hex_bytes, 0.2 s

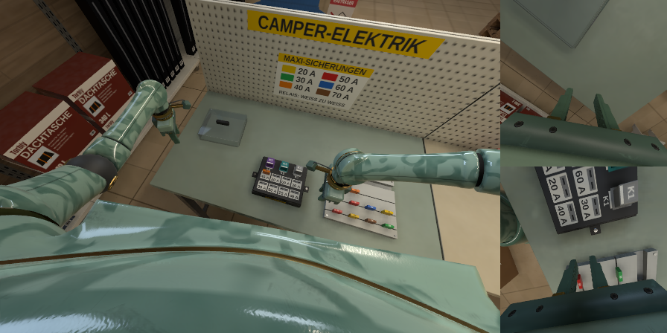R 254 603 214, -1 100 1, 30 0 95, 23. L -300 589 456, 0 100 0, 21 0 -98, 40. Base. Camera 685, 0 88 47, 100 0 0

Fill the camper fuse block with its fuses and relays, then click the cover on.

5BB78B7F9800800800CB0800800800800800800A28800800800
